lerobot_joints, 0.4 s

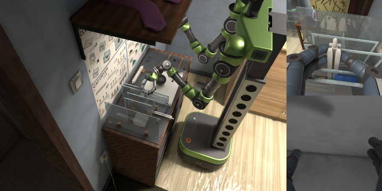R joints 17 16 121 -14 -104 17, 610 -468 1054, 72 -64 -27, 20 -17 96, 123, tips 0 -71 145, 12 69 146, -12 69 146. L joints -17 5 117 -67 -79 156, 510 327 1020, -4 95 -31, 100 5 1, 16, tips 0 16 145, 12 -16 146, -12 -16 146. Torso joints 567. Base. Camera 185 1222 2105, 23 -60 -76, -93 -36 0
{"right_j1.pos": 17.0, "right_j2.pos": 15.6, "right_j3.pos": 121.4, "right_j4.pos": -14.2, "right_j5.pos": -104.5, "right_j6.pos": 16.8, "right_grip.pos": 97, "right_thumb_x.pos": 0.0, "right_thumb_y.pos": -70.8, "right_thumb_z.pos": 145.0, "right_index_x.pos": 11.5, "right_index_y.pos": 68.7, "right_index_z.pos": 146.5, "right_middle_x.pos": -11.5, "right_middle_y.pos": 69.1, "right_middle_z.pos": 146.2, "left_j1.pos": -16.6, "left_j2.pos": 5.3, "left_j3.pos": 116.6, "left_j4.pos": -66.9, "left_j5.pos": -78.9, "left_j6.pos": 155.6, "left_grip.pos": 12, "left_thumb_x.pos": 0.0, "left_thumb_y.pos": 16.3, "left_thumb_z.pos": 145.1, "left_index_x.pos": 11.5, "left_index_y.pos": -16.4, "left_index_z.pos": 145.9, "left_middle_x.pos": -11.5, "left_middle_y.pos": -16.4, "left_middle_z.pos": 145.8, "t1.pos": 567.3, "forward.pos": 0.0, "left.pos": 0.0, "turn_left.pos": 0.0}

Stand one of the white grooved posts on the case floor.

{"right_j1.pos": 17.0, "right_j2.pos": 15.6, "right_j3.pos": 121.4, "right_j4.pos": -14.2, "right_j5.pos": -104.5, "right_j6.pos": 16.8, "right_grip.pos": 97, "right_thumb_x.pos": 0.0, "right_thumb_y.pos": -70.5, "right_thumb_z.pos": 144.9, "right_index_x.pos": 11.5, "right_index_y.pos": 68.7, "right_index_z.pos": 146.5, "right_middle_x.pos": -11.5, "right_middle_y.pos": 69.2, "right_middle_z.pos": 146.2, "left_j1.pos": -16.3, "left_j2.pos": 7.8, "left_j3.pos": 118.3, "left_j4.pos": -66.1, "left_j5.pos": -80.6, "left_j6.pos": 151.5, "left_grip.pos": 1, "left_thumb_x.pos": 0.0, "left_thumb_y.pos": -7.3, "left_thumb_z.pos": 133.5, "left_index_x.pos": 11.5, "left_index_y.pos": 3.5, "left_index_z.pos": 137.5, "left_middle_x.pos": -11.5, "left_middle_y.pos": 3.6, "left_middle_z.pos": 137.0, "t1.pos": 567.4, "forward.pos": 0.2, "left.pos": -0.1, "turn_left.pos": 0.0}
